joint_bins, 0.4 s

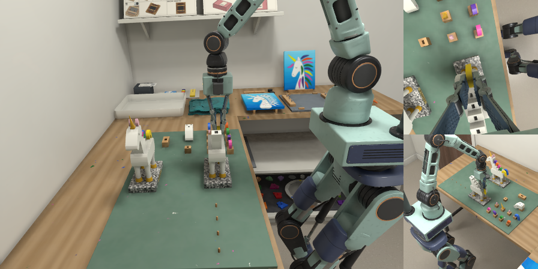R joints -7 19 -18 120 9 42 72, 428 -65 166, 0 0 -100, -100 -1 0, 11. Torso joints 378. Base. Camera 453 825 547, 3 -91 -42, -100 -2 -4

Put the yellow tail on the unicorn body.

128 128 128 128 129 127 127 95 128 128 128 128
